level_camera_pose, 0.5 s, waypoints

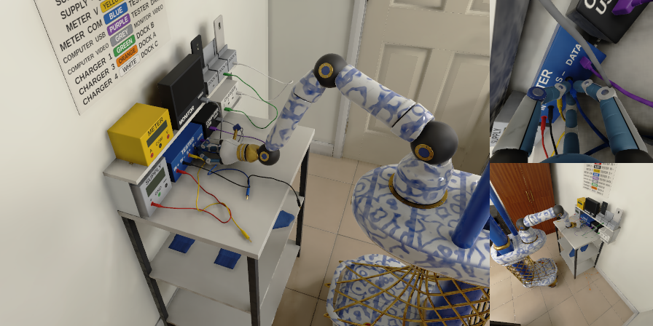R -187 892 1059, -91 20 37, 19 98 -6, 4, tips 0 -9 147, 10 6 147, -8 4 146. Base. Camera 1749, -3 67 74, 100 4 0
R453723515409520537519598494004t500500500i500500500m500500500 B500500500

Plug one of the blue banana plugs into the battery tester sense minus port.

R451723516410520537519598494030t500527482i468481473m531482473
